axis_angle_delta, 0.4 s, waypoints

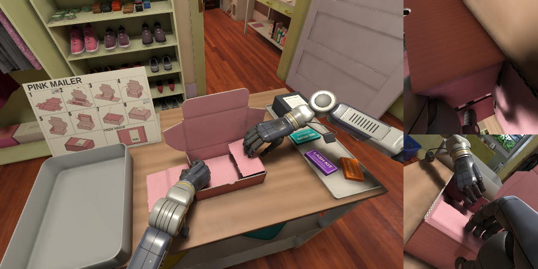R 494 -38 81, -3 38 -93, -8 92 38, 39, tips 15 20 124, 21 74 126, 4 73 124, -12 75 121, -27 77 109. L 512 182 37, 87 19 -46, -18 98 7, 0, tips 15 -36 107, 20 -49 108, 6 -46 63, -10 -43 56, -22 -42 51. Base. Camera 154 184 584, 68 -8 -73, -17 -98 -5

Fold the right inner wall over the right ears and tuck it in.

right position: 0.9 0.4 -3.9; rotation: -0.95 -0.31 -0.05 15.2; gripper: 4.1; thumb: 0.1 0.0 0.0; index: 0.0 0.0 0.0; middle: 0.0 0.3 0.1; ring: 0.0 0.0 0.0; little: 0.0 -0.1 0.0
left position: 0.1 0.2 -0.6; rotation: 0.19 -0.98 -0.06 2.0; thumb: 0.6 -2.2 -1.5; index: 0.5 1.9 -1.6; middle: 0.0 0.0 0.0; ring: 0.0 0.0 0.0; little: 0.1 0.1 0.0
base: 0.0 0.0 0.0
